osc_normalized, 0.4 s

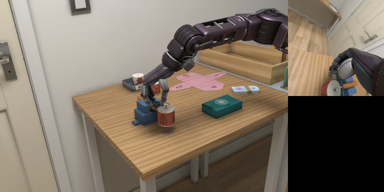R 520 133 133, 0 0 -100, 70 71 0, 17, tips 14 22 105, 18 52 105, 3 52 106, -11 46 102, -24 47 92. Base. Camera 8 613 476, 69 -59 -41, -67 -74 -7

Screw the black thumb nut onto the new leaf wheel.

[0.089, -0.304, -0.098, -0.003, 0.007, 0.045, 0.95, -0.002, 0.010, 0.000, 0.000, 0.000, 0.000, 0.000, 0.000, 0.000, 0.000, 0.000, 0.000, 0.000, 0.000, 0.000, 0.000, 0.000, 0.000]
